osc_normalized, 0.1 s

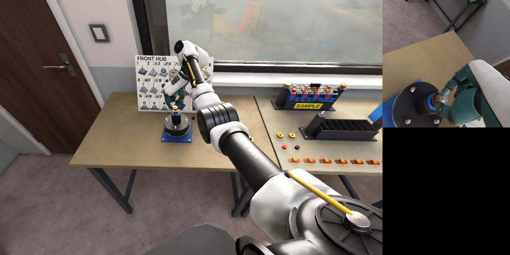R 615 -239 175, 0 0 -100, 11 99 0, 6, tips 15 32 124, 16 61 125, 6 43 72, -10 40 63, -21 39 57. Base. Head -27 46. Camera 71 -40 653, 61 -31 -73, -45 -89 0

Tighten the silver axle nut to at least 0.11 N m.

[0.000, 0.000, 0.000, 0.000, 0.002, -0.161, 1.00, 0.000, 0.000, 0.000, 0.000, 0.000, 0.000, 0.000, 0.000, -0.007, 0.000, 0.000, -0.007, 0.000, 0.000, 0.000, 0.000, 0.000, 0.000, 0.000, 0.000]
